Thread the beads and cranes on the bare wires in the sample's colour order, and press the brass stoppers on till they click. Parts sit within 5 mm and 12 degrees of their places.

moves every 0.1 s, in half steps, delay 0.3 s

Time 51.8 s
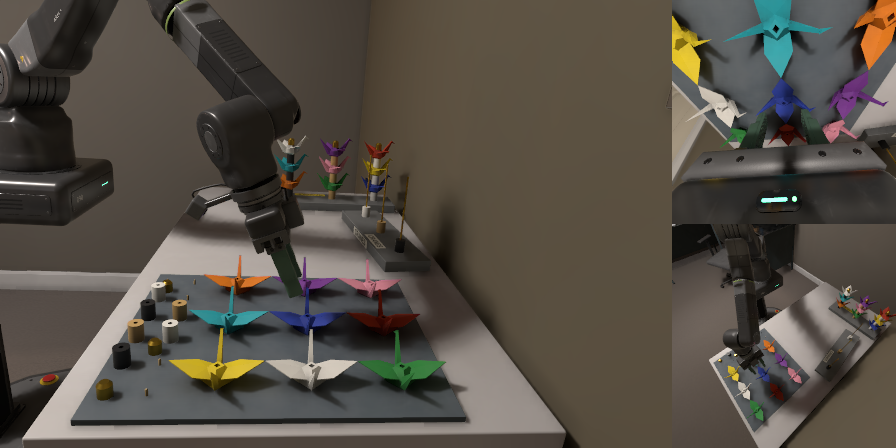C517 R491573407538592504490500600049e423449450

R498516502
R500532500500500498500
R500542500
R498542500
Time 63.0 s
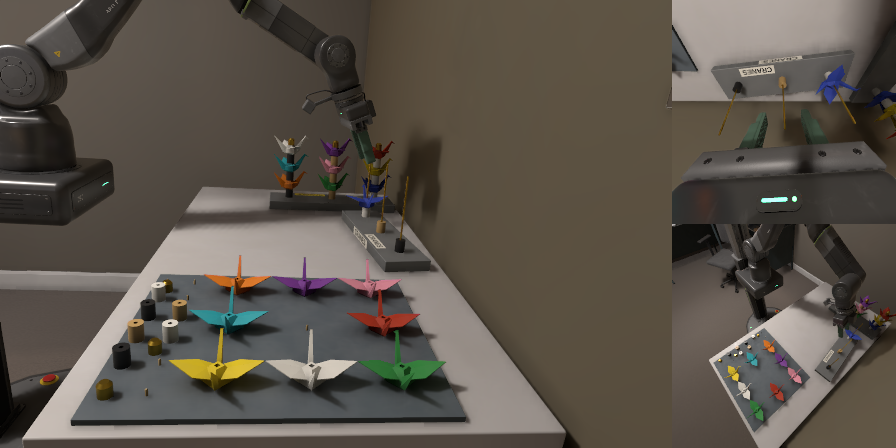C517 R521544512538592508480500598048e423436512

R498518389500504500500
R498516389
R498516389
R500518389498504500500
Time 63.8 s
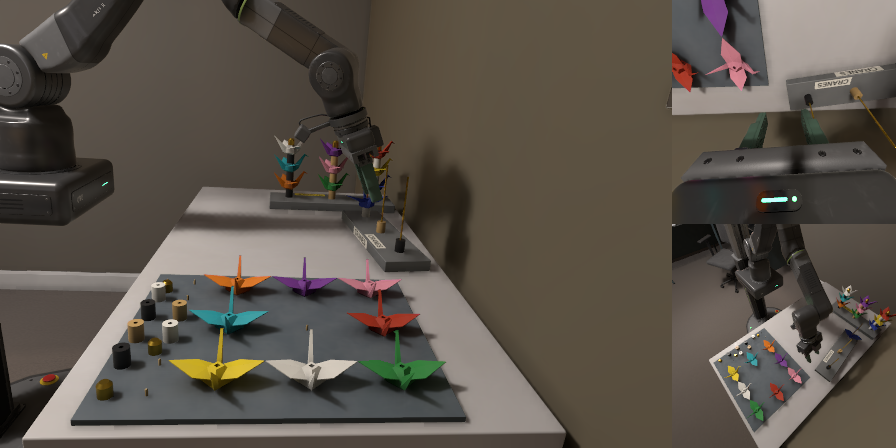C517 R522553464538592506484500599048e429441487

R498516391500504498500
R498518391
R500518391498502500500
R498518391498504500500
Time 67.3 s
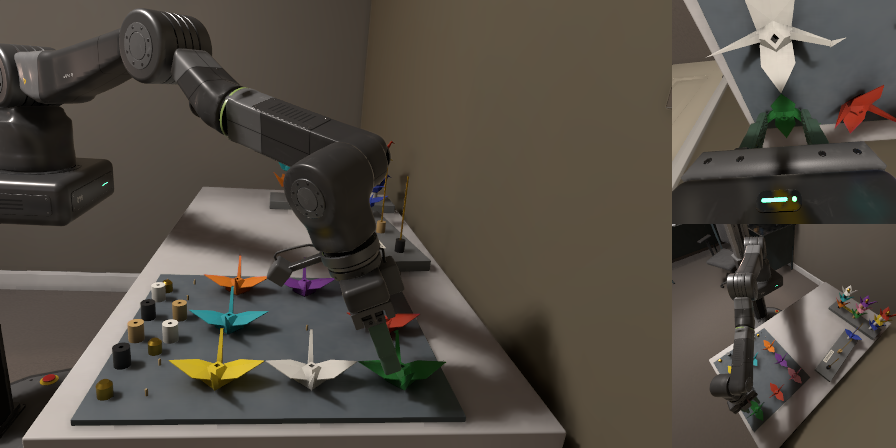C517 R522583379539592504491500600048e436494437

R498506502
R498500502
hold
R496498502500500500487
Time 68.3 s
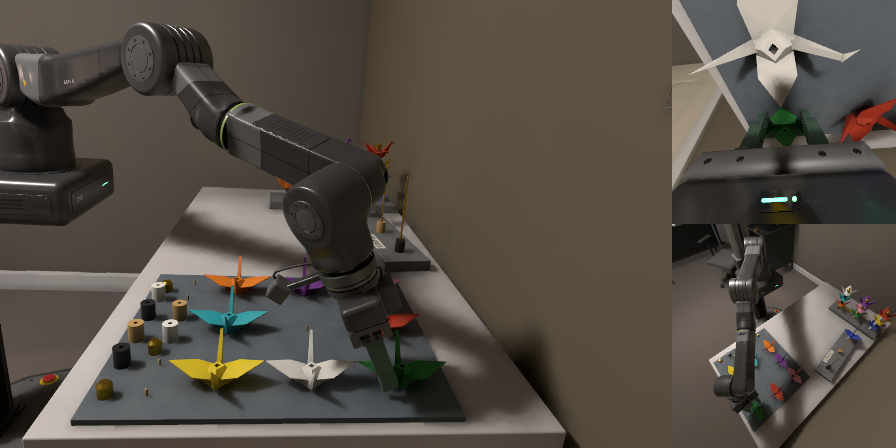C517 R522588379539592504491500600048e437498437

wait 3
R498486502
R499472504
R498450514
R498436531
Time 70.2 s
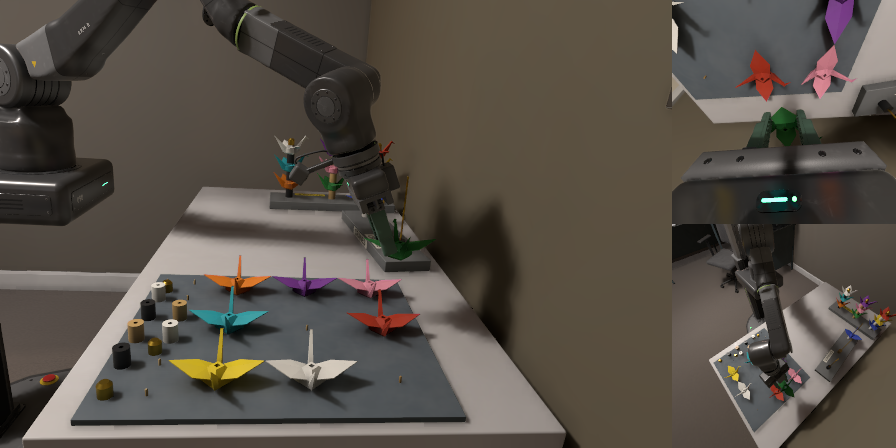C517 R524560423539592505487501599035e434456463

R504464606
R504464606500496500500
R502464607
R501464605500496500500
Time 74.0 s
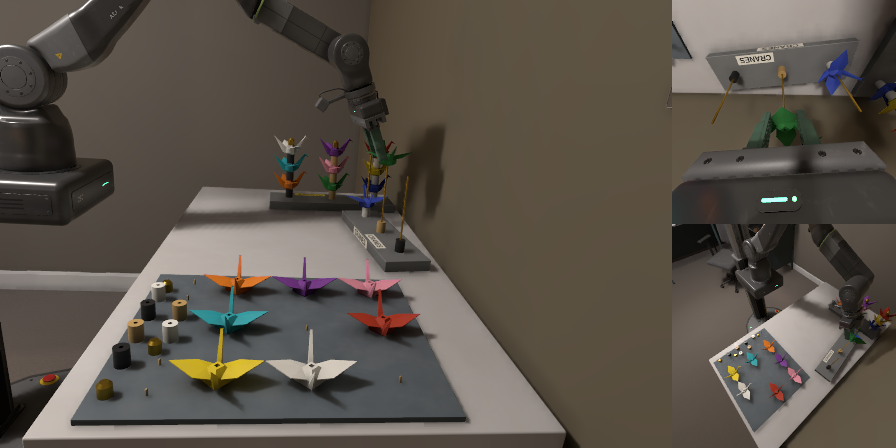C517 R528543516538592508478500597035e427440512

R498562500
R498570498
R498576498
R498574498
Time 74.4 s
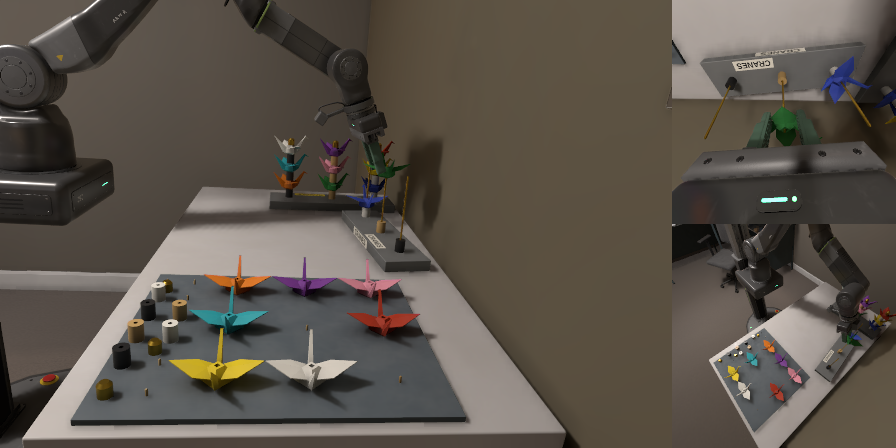C517 R528551516538592508478500597036e430444513

R498564500
R498546500
R498532500
R498518500
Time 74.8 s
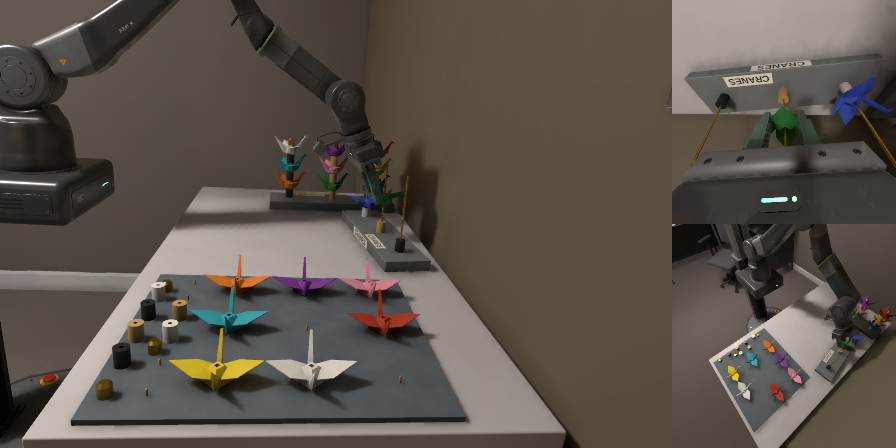C517 R528568516538592508478500597035e436452514

R498510500
hold
R498500498
hold
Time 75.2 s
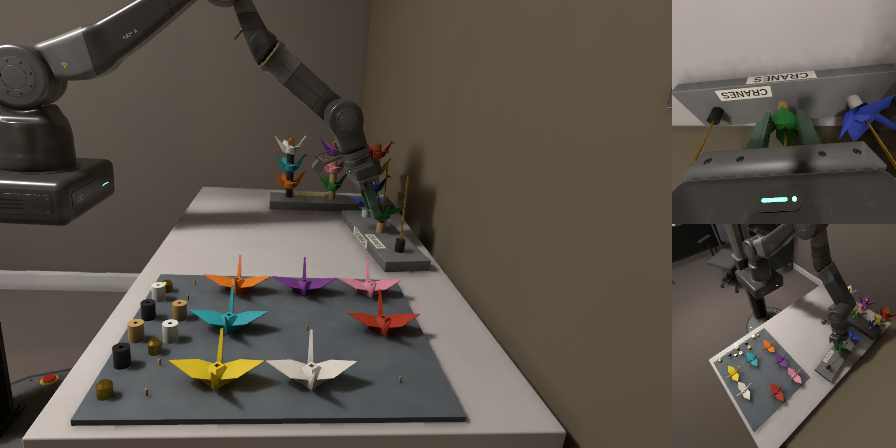C517 R528576516538592508478500597036e439457514

hold
R498498500500500500513
hold
hold
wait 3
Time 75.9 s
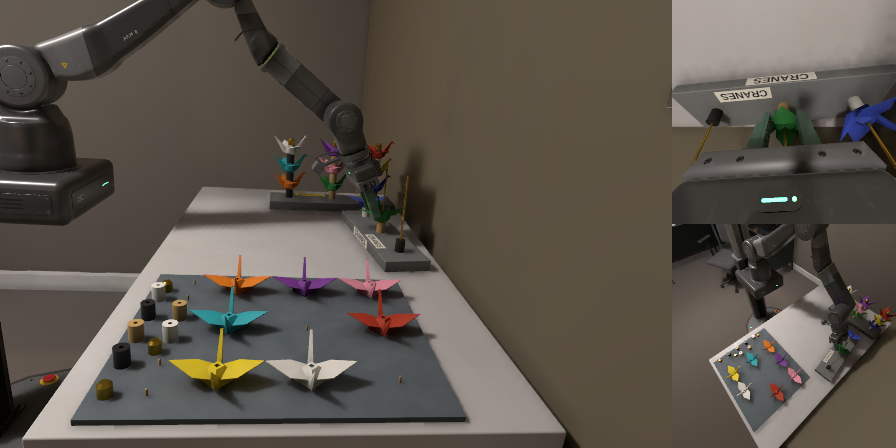C517 R528576516538592508478500597036e439457515

R500496498
R500488498
R498474498
R494452497
R488436487
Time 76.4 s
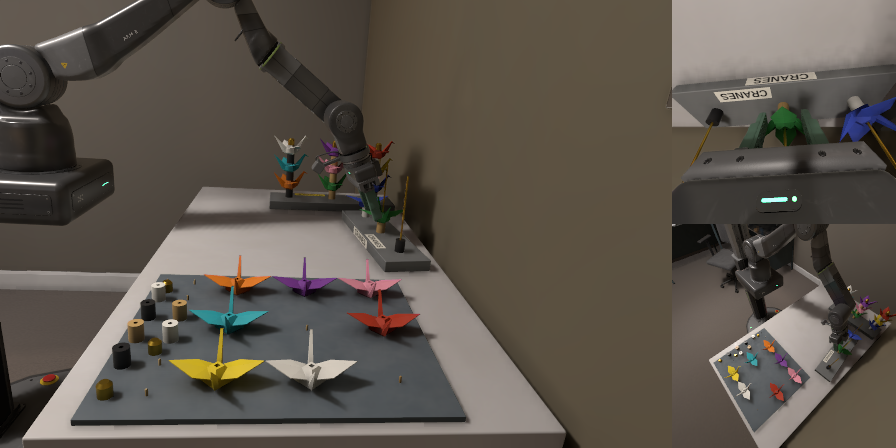C517 R528576516538592508478500597048e439457514

R469440464
R448456440500502500500
R434478426
R429494418500504500500
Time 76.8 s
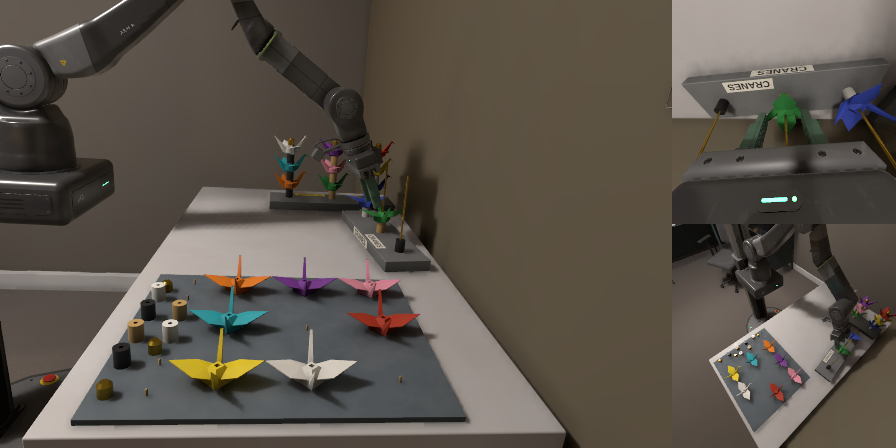C517 R527567515538592508478500597048e436451513

R426504415500504500500
R426506415500504500500
R427506417500504500500
R427506417500506500500
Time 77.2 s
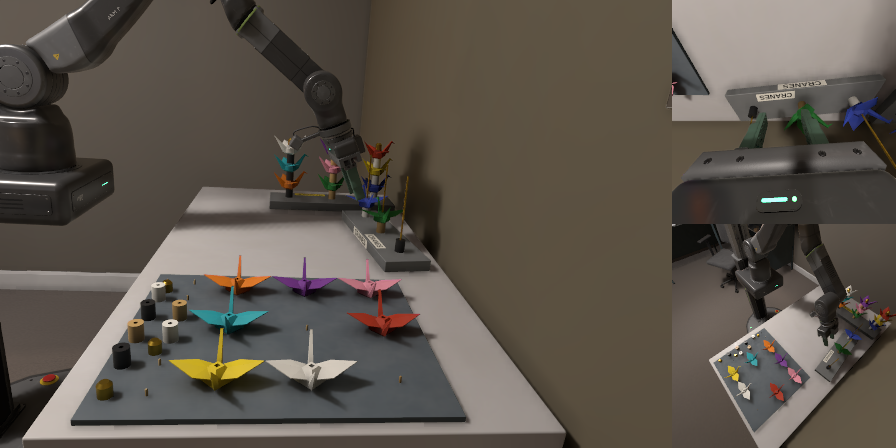C517 R515562500538592508480500598048e429440505

R425508417
R427508417500504502500
R426508415500504502500
R426506415500506500500
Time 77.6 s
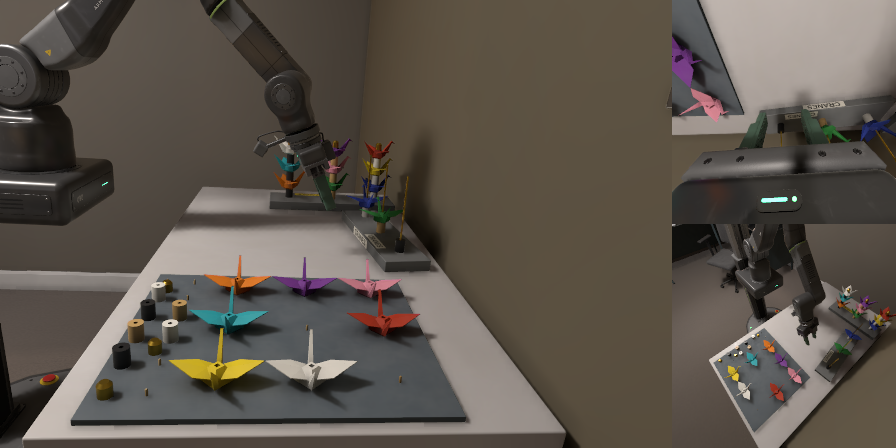C517 R499563482539592507483500599048e423434495

R425506417
R425508417498504500500
R427508417498504502500
R429510420500504502500
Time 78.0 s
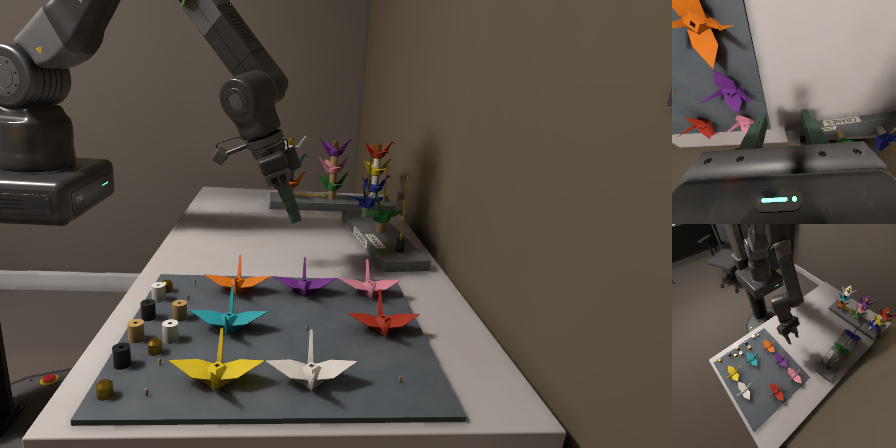C517 R483565464539592506486499599048e419431483

R436514430500504500500
R446518442
R463520460
R477518477500502500500
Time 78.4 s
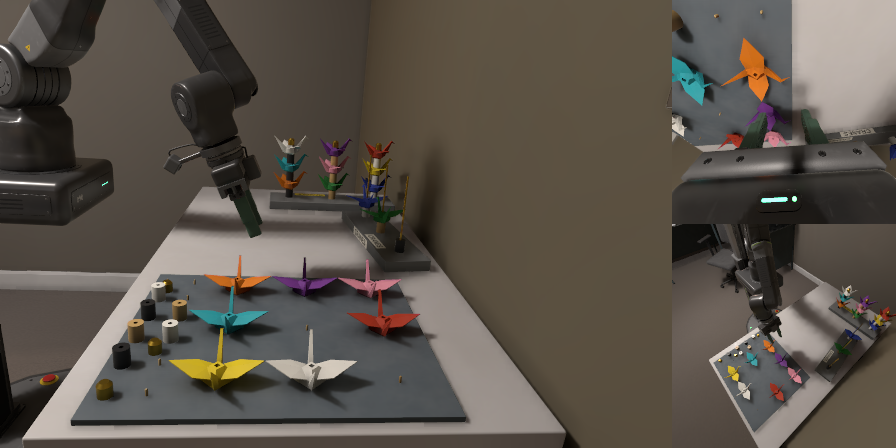C517 R468567446539592505489500599048e413429470

R489514489
R496510497
hold
R498500502
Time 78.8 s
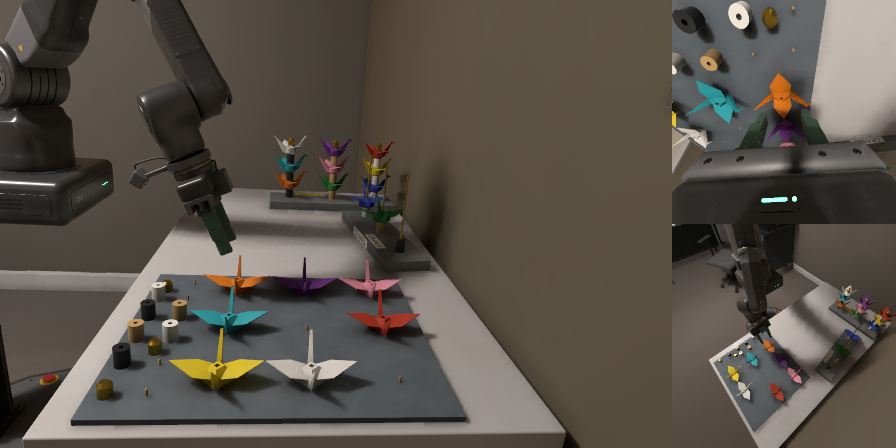C517 R460571436539592504490499600048e412431462

hold
hold
hold
hold
R499498504
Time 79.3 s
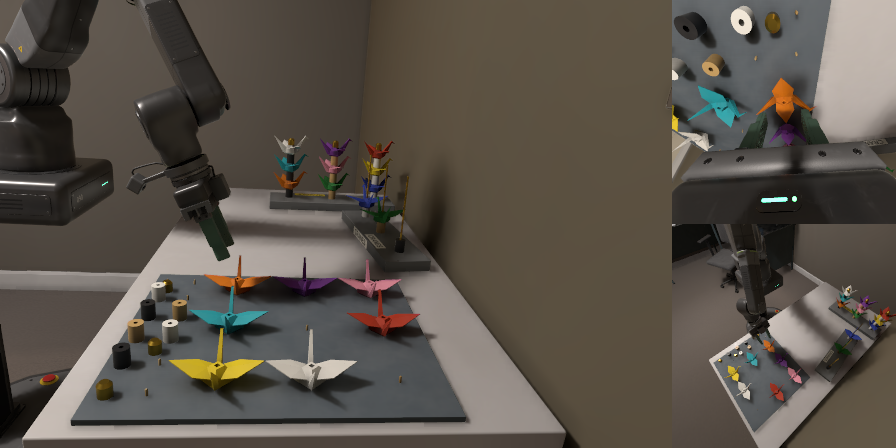C517 R459573436539592504491500600048e412432460

hold
R499498504
hold
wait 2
R498506500
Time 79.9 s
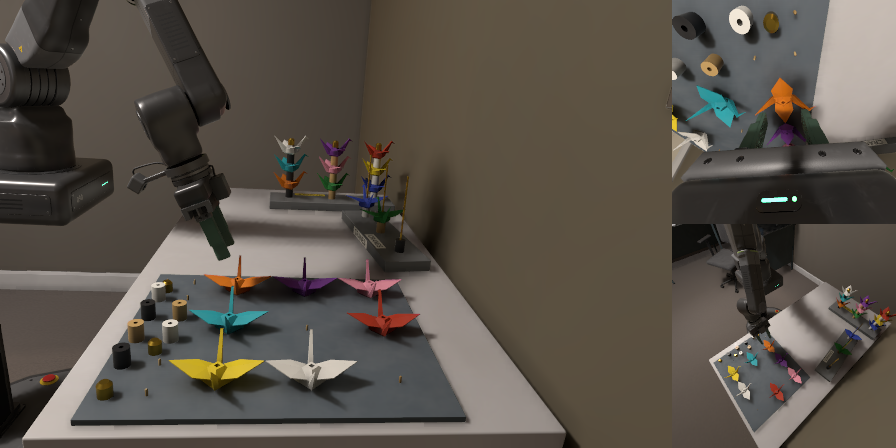C517 R459573436539592504491500600048e412432461

R498514500
R496530501
R496542501
R498544500
R498538500498500500500
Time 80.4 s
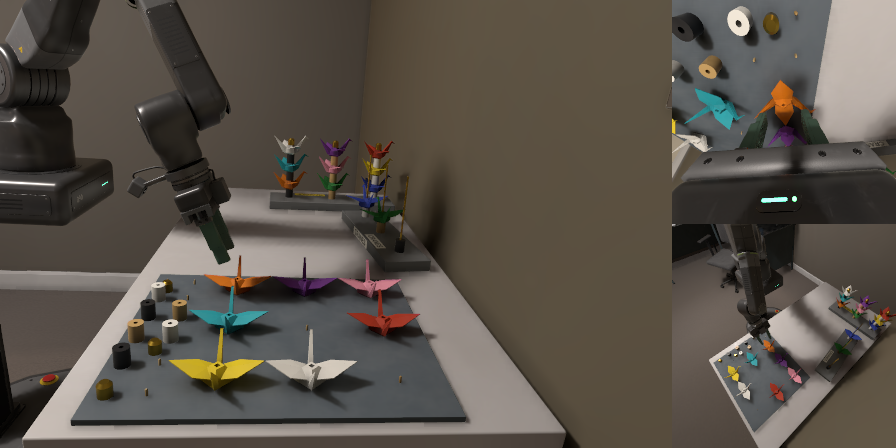C517 R459575436539592504491500600048e413433460

R498528500
R498520502500500500500
R498512502
R496508502
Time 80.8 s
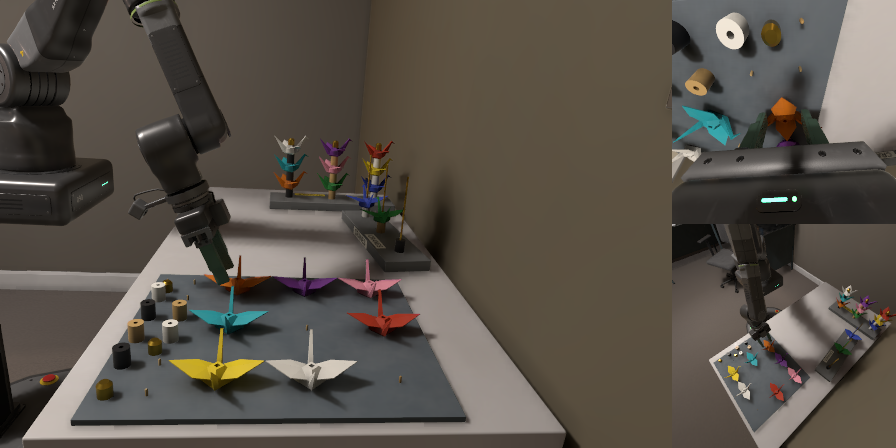C517 R459585436539592503491500600048e418440456

hold
hold
hold
R498498502500500500487
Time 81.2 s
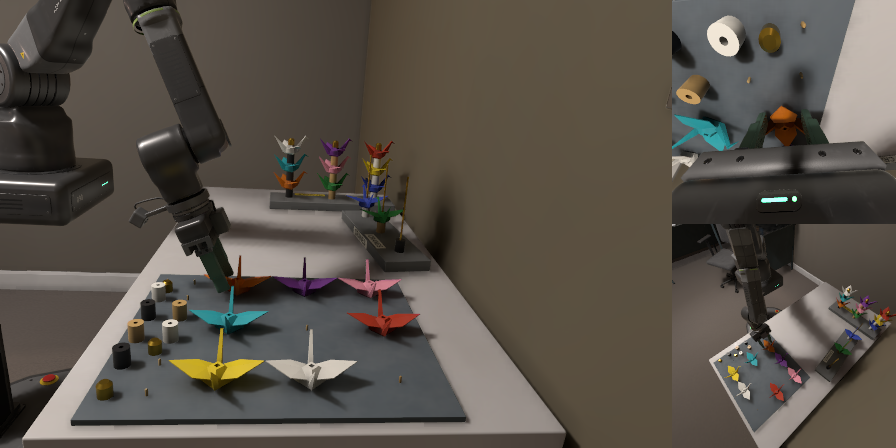C517 R459587436539592504491500600048e420443455

hold
hold
hold
hold
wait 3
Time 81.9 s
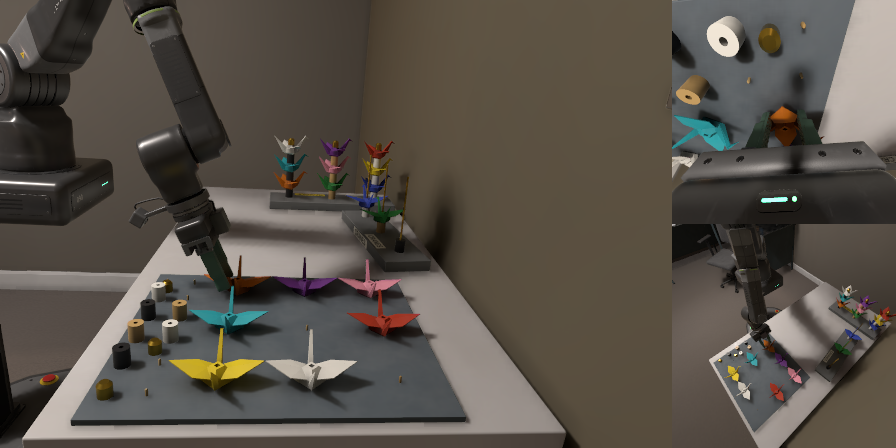C517 R459587436539592504491500600037e420443455

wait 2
R498486500
R500472502
R507448509
R520432518
R544424531500498500500
R562428544500496500500
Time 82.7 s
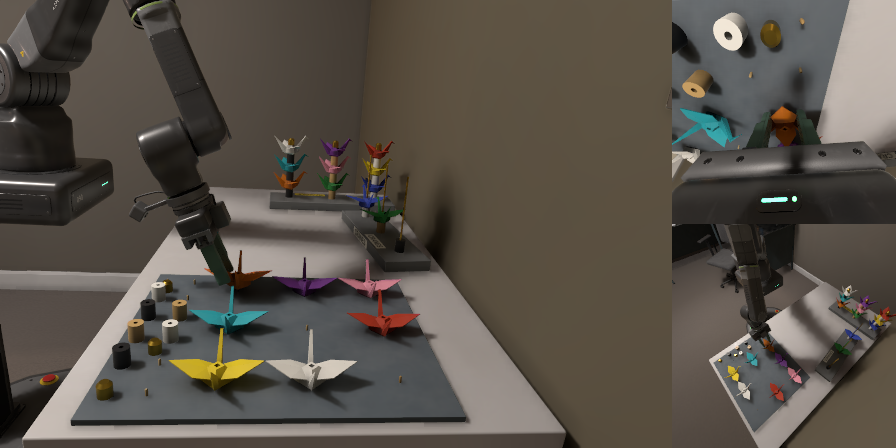C517 R459583436539592504491500600036e419441456

R575436553500494500500
R582442554
R584446556500496498500
R582448558500496498500
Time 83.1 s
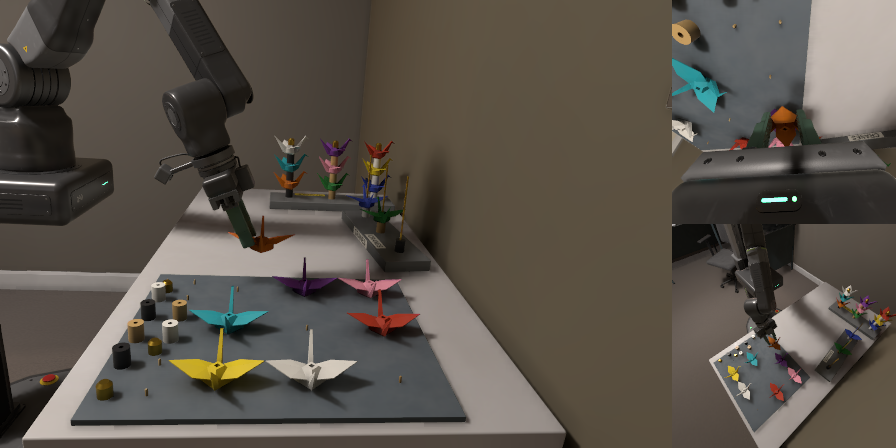C517 R470568443539592505488500599036e415432467

R582448558500496500500
R582448558500494500500
R582448556
R582448556500496498500
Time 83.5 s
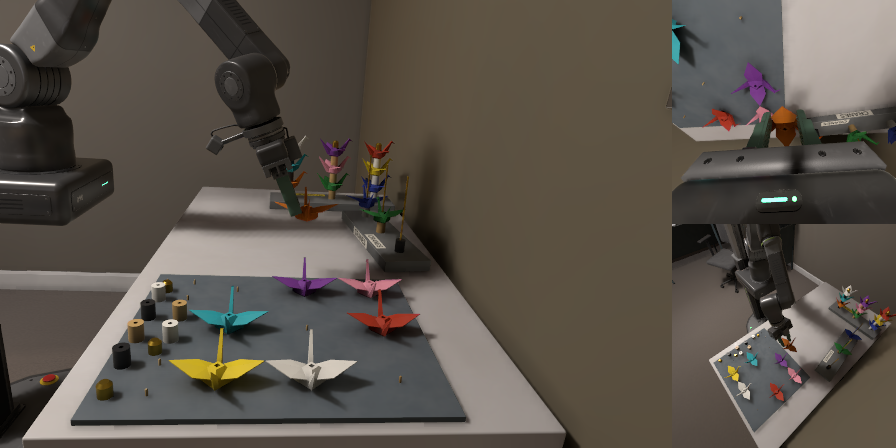C517 R488557455539592506485500599036e416429478

R582448556500494498500
R584450558500494500500
R586454557500496500500
R584462558500496498500
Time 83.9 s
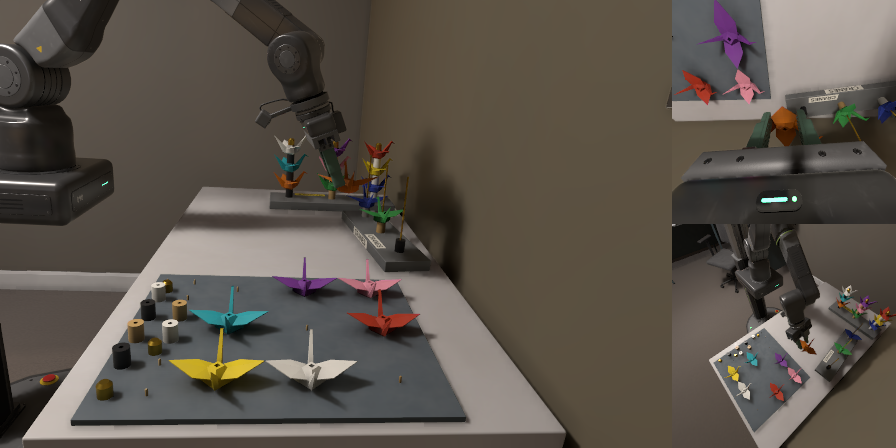C517 R507546467538592507482500598036e418430486

R577474552502496498500
R566490546502496500500
R549502534
R531510522
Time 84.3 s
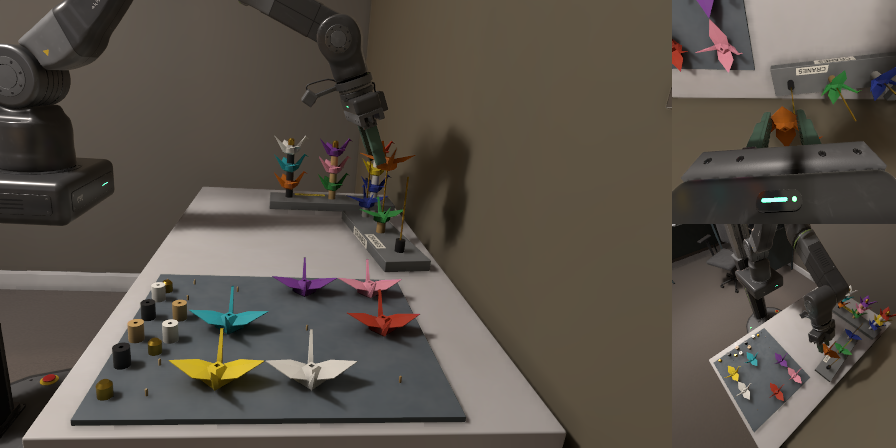C517 R525537479538592508478500598036e424435493

R513510510500500498500
R502510504
hold
R498500500
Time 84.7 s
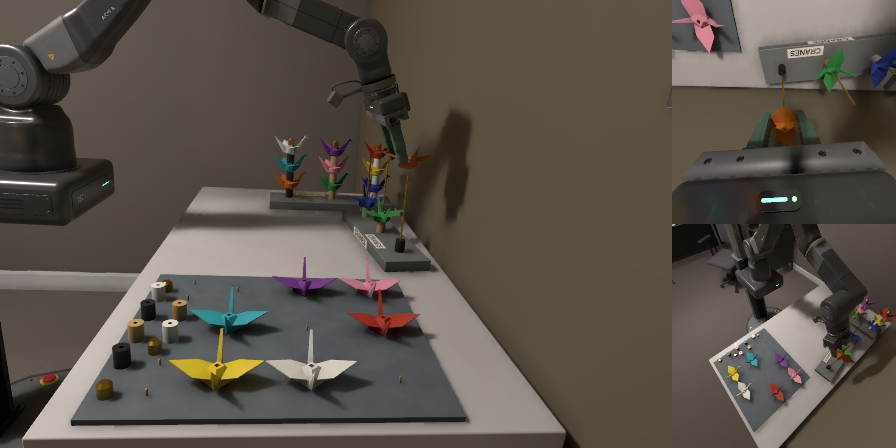C517 R535538486537592509477500597036e431442496

hold
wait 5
R498504498
R500510498
R500514498
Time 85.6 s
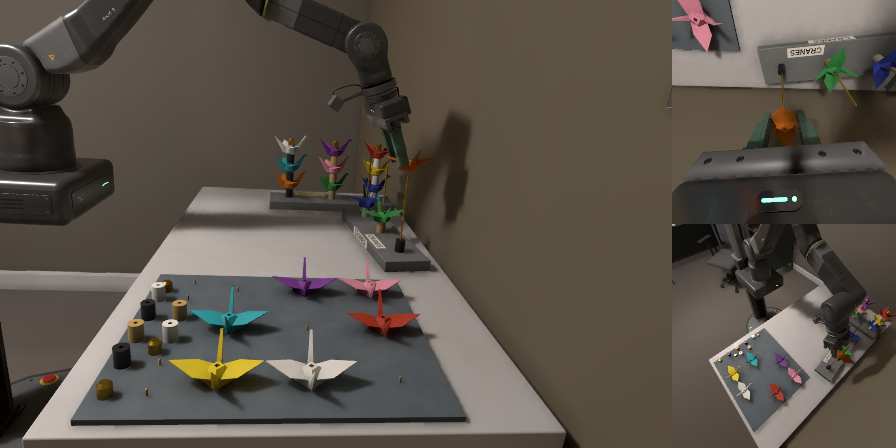C517 R535539486538592509477500597036e431443496

R498514500
R498514500
R498518500
R498526500
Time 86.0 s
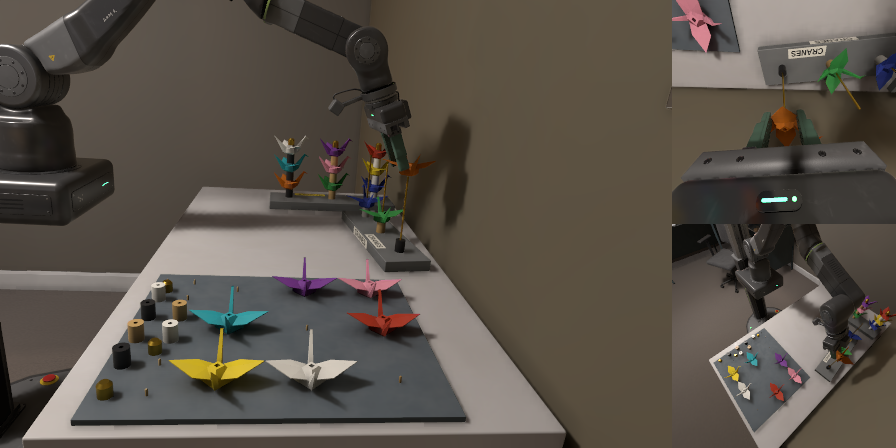C517 R536542485538592509477500597036e432444496

R498538500
R498550500
R498562500
R498570500
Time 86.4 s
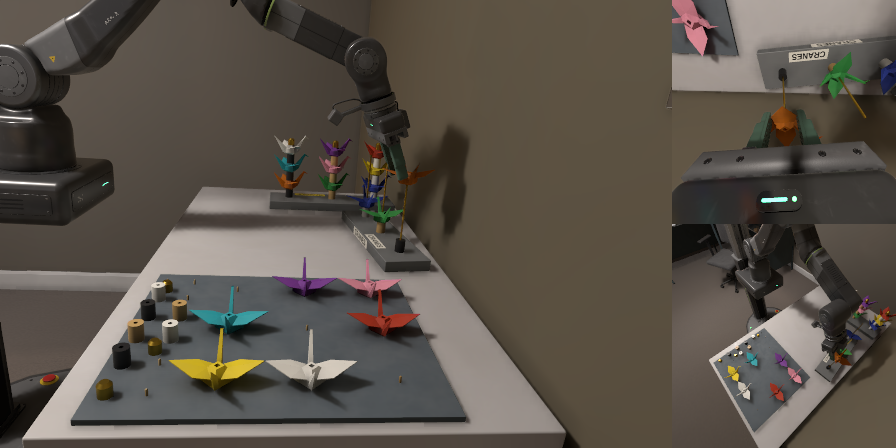C517 R536547485538592509477500597036e434446496

R498576500
R498572500
R498564500
R498548500
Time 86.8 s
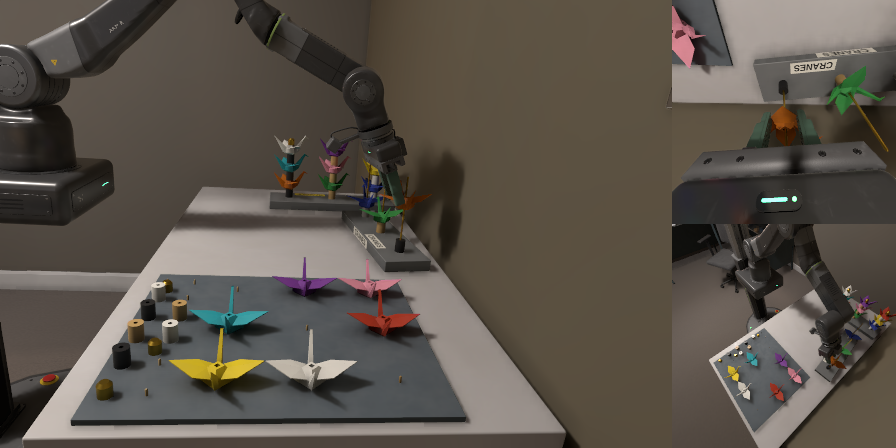C517 R536561485538592509477500597036e438452496

R498532500
R498518500
R498510500
R498504500
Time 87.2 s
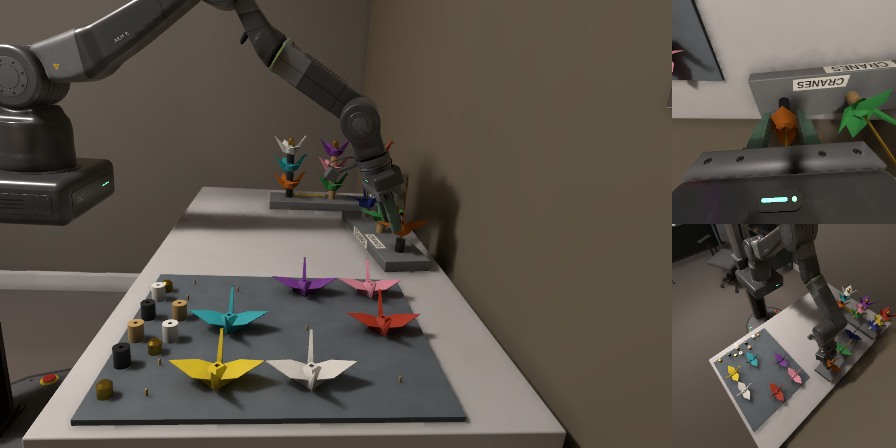C517 R536574485538592509477500597036e443460496

hold
hold
hold
R498496500500500500512
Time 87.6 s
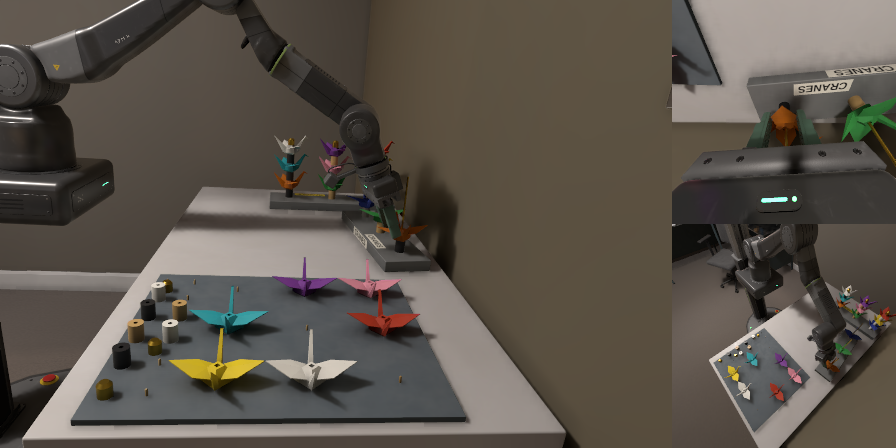C517 R536576485538592509477500597036e444462496

hold
hold
hold
hold
hold
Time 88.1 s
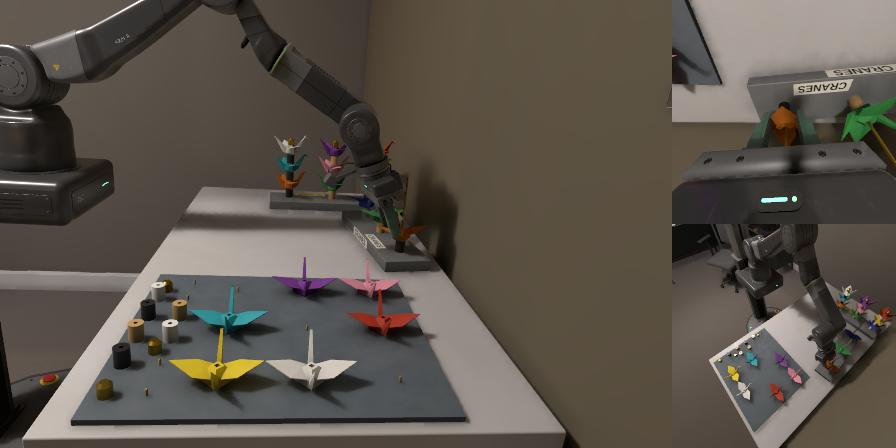C517 R536576485538592509477500597036e444462496

R498494500
R498484500
R496464501
R492444497
R474438487498498502484
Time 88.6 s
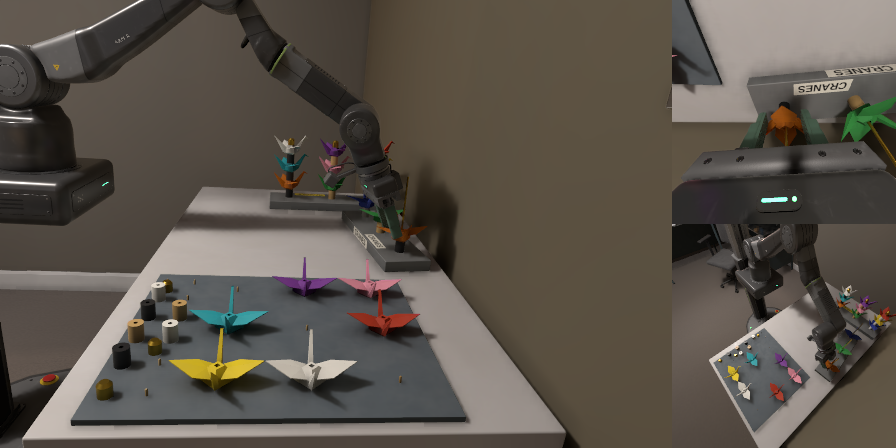C517 R536576485538592509477500597048e444462496

R448448470497494508500
R424466457496488515500
R408486447494484519500
R400500446493482523500
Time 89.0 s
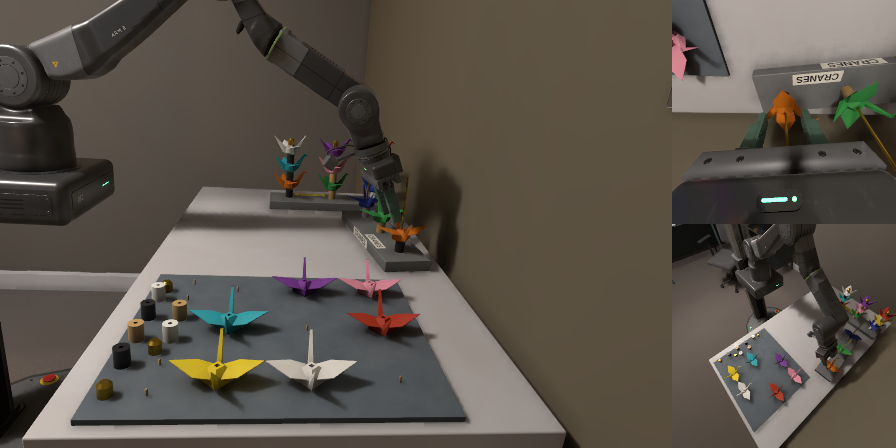C517 R533566484537592509477500597048e439454496

R398506445491480523500
R400506444491480523500
R400508442491482523500
R400508442489482524500
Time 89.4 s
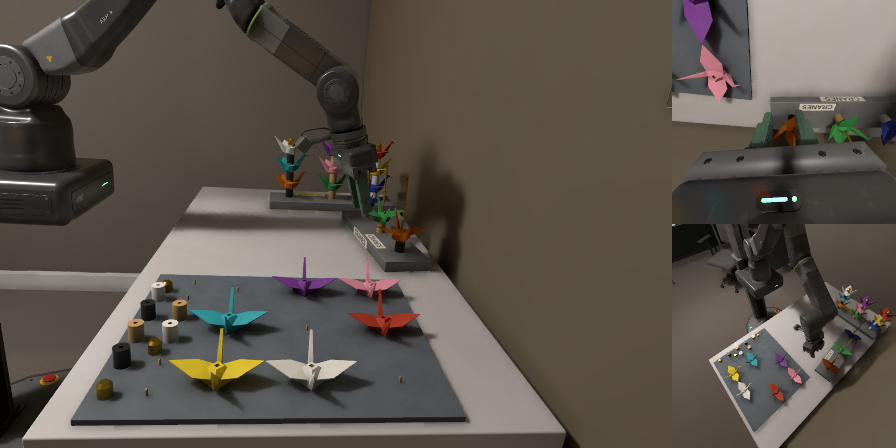C517 R515562474524597508466500594032e433445490

R400508442487480524500
R400506442487480522500
R400506442487480522500
R401506440485482522500
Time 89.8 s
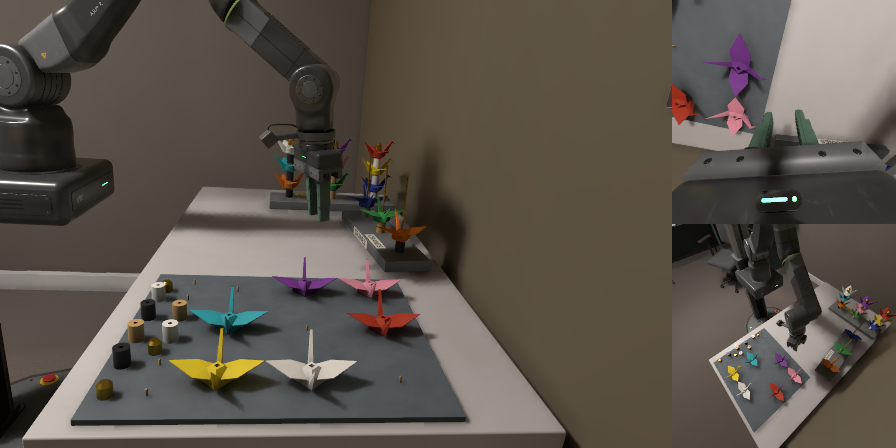C517 R494564462507600504453500588032e428440485

R401506440484482520500
R402504442484480518500
R402504442482480518500
R403506440482482518500
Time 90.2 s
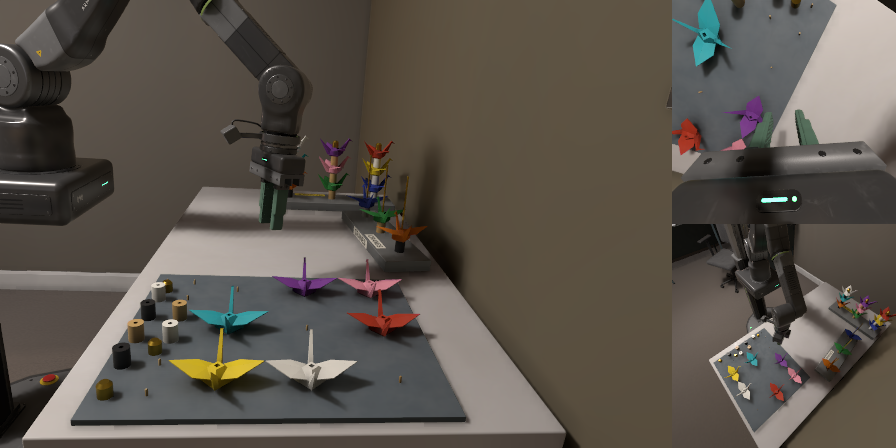C517 R473565449491599494441500581032e424437480

R405508440482482518500
R412510447482482516500
R426512457485486512500
R446516469491492507500
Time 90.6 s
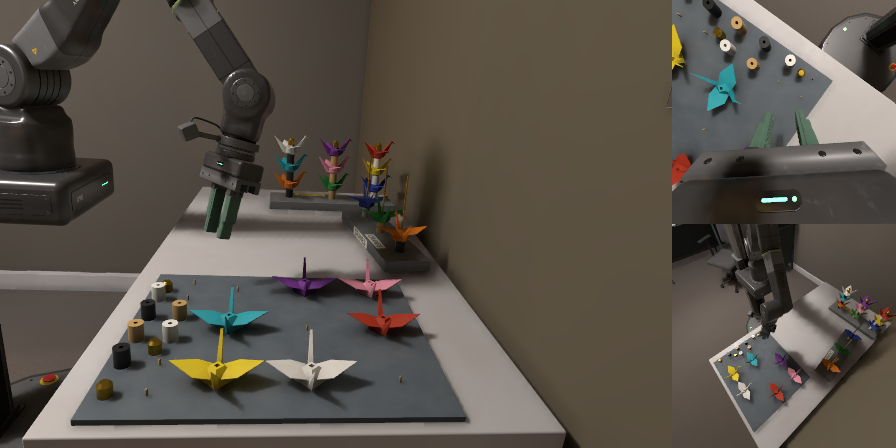C517 R452567436480596480430500571032e421434476

R465518478494496503500
R480516488
R490510497
R496506501500500500500
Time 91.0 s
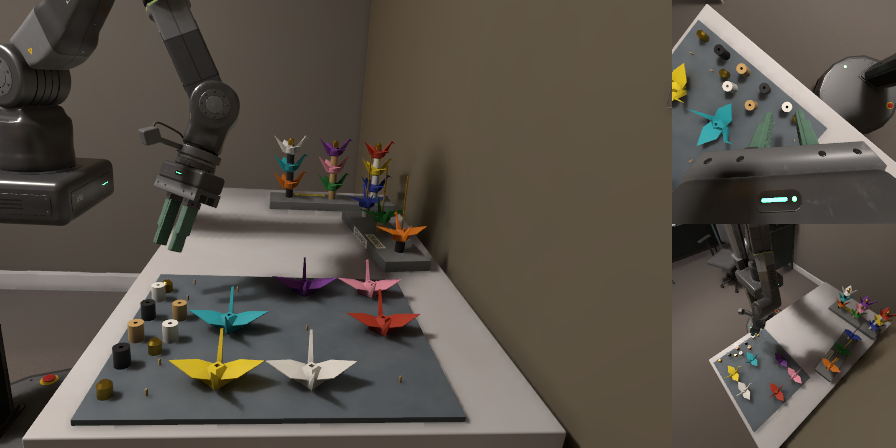C517 R436570426474591468423500564032e419435470

hold
hold
hold
R498506502
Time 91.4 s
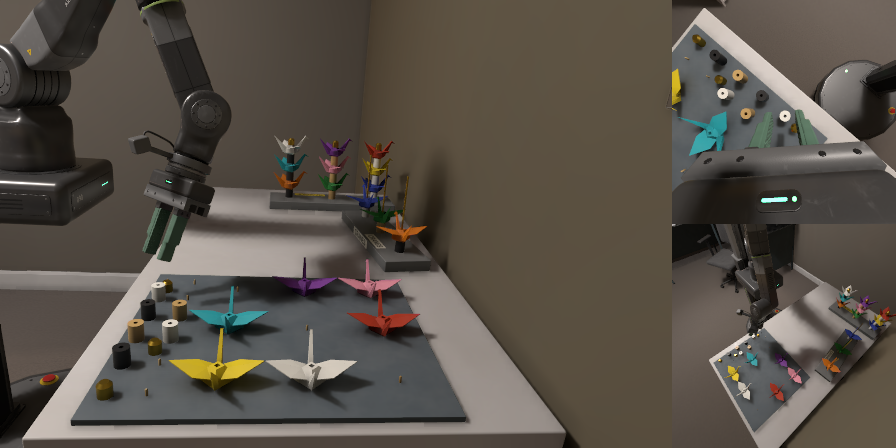C517 R434572424474591467422500563032e420436468

R498516500
R498532500
R498544500
R498546502
R498538502
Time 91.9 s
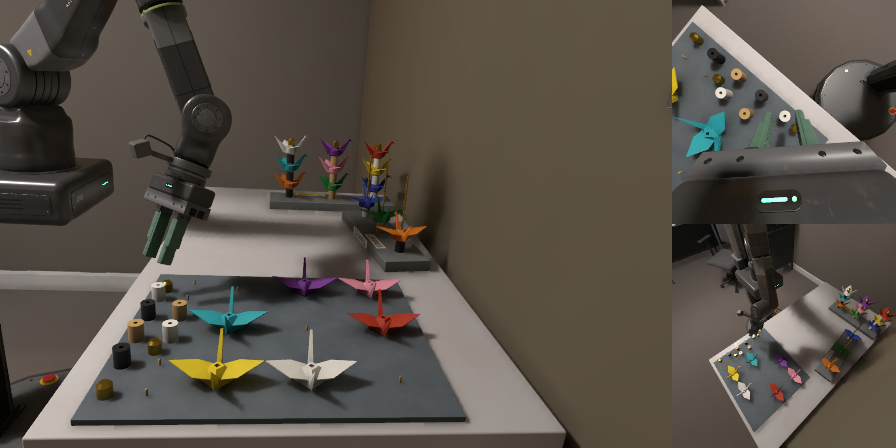C517 R434574424473591467422500563032e422438468

R498530502
R496522502
R498514502
R498508500
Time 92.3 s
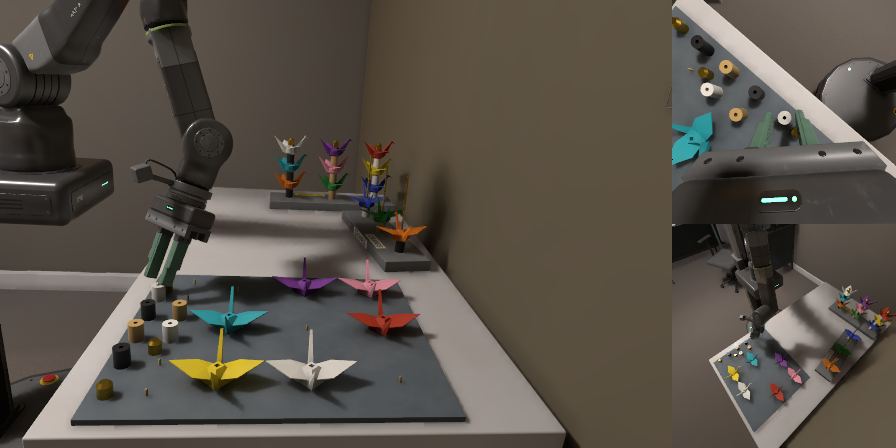C517 R434584424473591467422500563032e427445465

hold
hold
R498498502
hold
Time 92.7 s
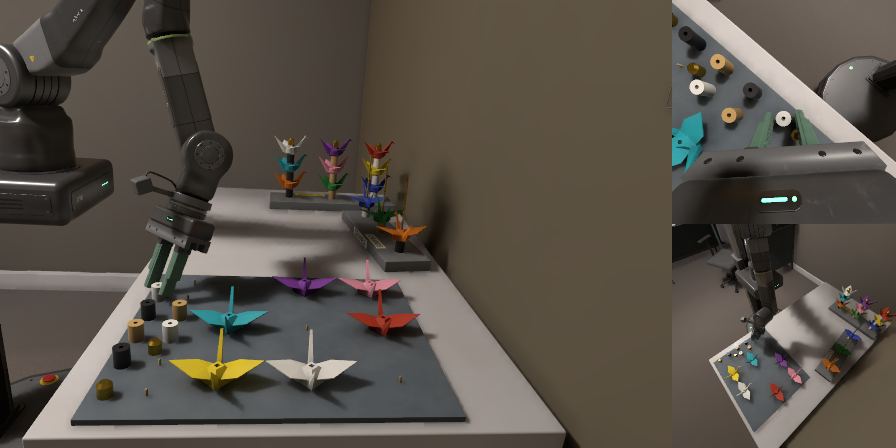C517 R434588424473591467423500563032e429448464

hold
hold
R498498502500500500468
hold
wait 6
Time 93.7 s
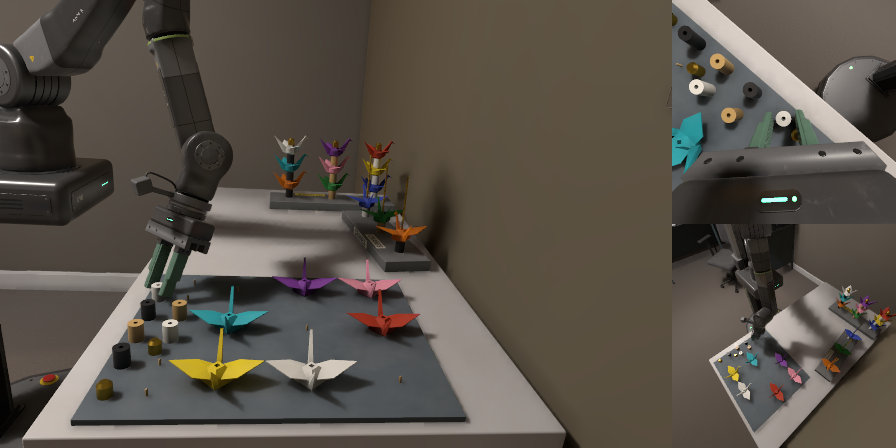C517 R434588424473591467422500563026e429448464

R498494500
R498484500
R503464508
R508444517500498500500
R522436533500490500500
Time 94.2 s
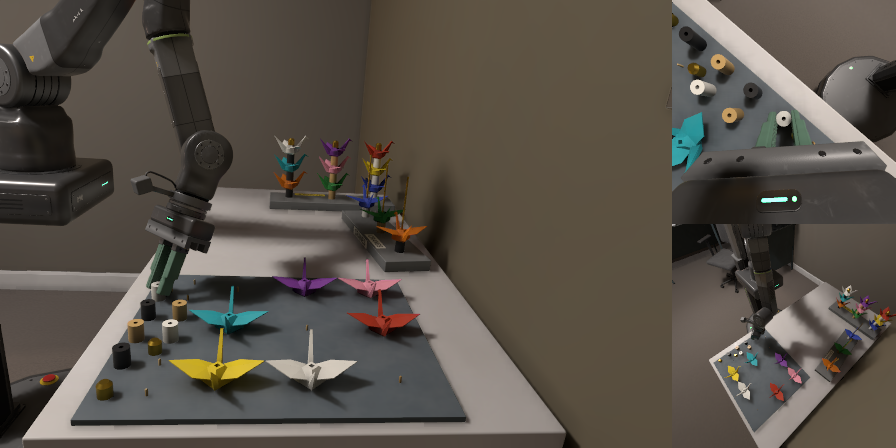C517 R434587424473591467422500563020e429448464

R541440555500476500500
R556450573498464500500
R561460581500456500500
R561468583500454500500
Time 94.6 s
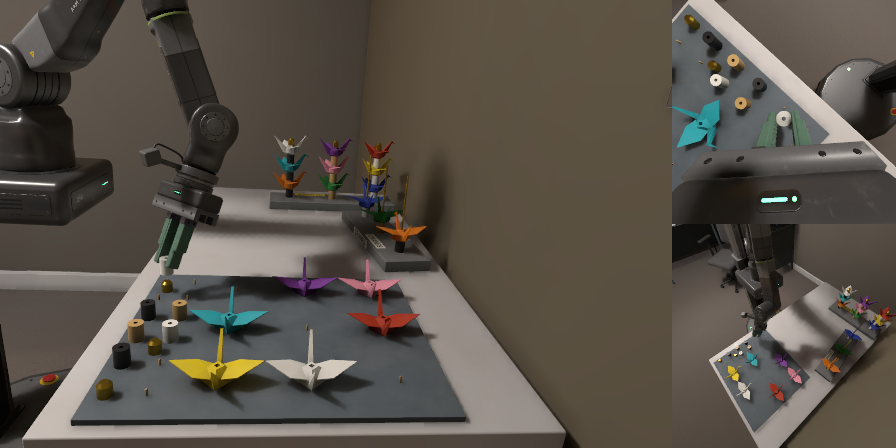C517 R438576429475591466419500559020e424440470

R563472583500452500500
R563472585500452500500
R565472584502452500500
R566472586502452500500
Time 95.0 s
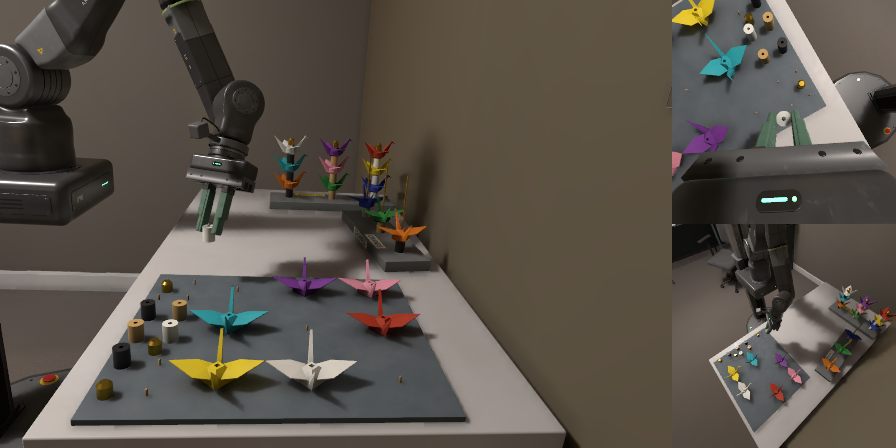C517 R451568446487590459405500530020e422433485

R566472586500452500500
R566472586500452500500
R566474586502452500500
R566472586502452498500
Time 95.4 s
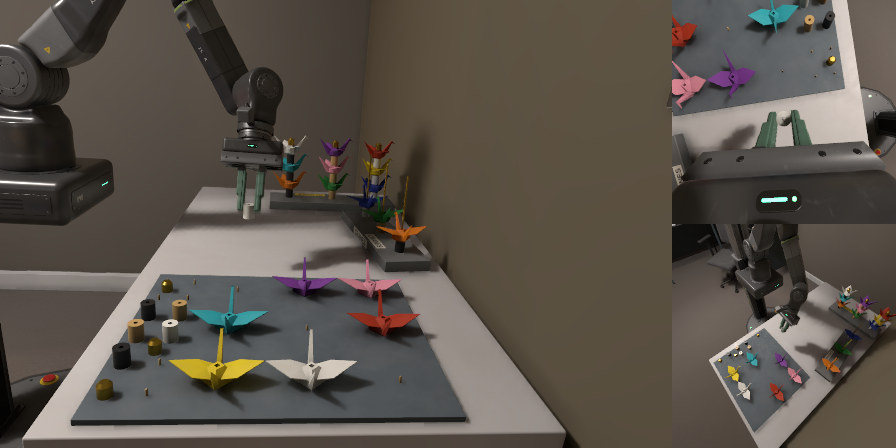C517 R466562465502591458400500494020e419430498

R564472587500452498500
R564472587500452500500
R564472587502452500500
R564472587502452500500
